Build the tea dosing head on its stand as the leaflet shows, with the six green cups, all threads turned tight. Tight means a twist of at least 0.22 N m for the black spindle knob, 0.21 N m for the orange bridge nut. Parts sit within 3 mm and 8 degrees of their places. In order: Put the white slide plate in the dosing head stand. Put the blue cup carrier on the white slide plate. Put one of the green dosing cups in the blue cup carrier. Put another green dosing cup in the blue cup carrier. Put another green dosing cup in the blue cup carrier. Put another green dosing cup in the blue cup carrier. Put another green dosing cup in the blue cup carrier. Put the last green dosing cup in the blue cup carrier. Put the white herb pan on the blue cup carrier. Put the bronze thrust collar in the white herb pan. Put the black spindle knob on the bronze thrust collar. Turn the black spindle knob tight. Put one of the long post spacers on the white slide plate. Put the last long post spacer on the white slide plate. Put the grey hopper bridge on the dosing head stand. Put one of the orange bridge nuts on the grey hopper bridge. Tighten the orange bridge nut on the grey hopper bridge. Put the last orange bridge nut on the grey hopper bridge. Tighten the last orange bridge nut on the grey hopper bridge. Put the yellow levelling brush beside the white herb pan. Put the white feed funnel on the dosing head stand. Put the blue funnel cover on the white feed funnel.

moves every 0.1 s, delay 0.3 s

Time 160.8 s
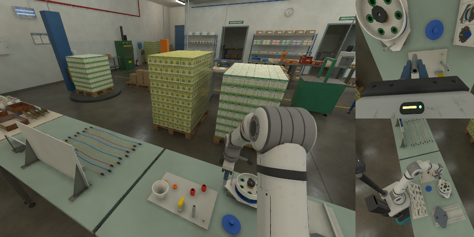C529 R566660386500600500457499410017e554543315

R522489521
R513499513
R505503506
hold
hold
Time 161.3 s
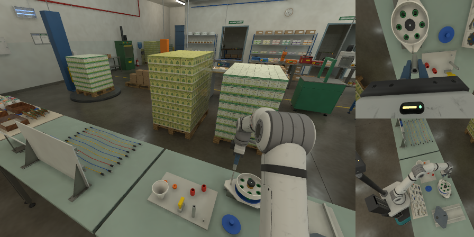C529 R581651401500600500457500410017e561550321

R500499499
hold
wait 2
R499507500
R499513500
R500516500
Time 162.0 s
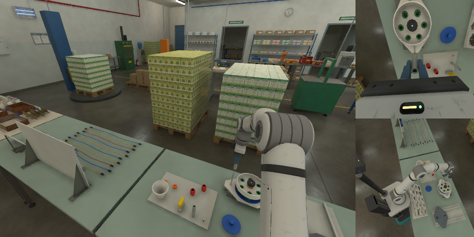C529 R582651402500600500457500410017e561550322

R500514500
R500514500
R500516500
R500525500
R500533500
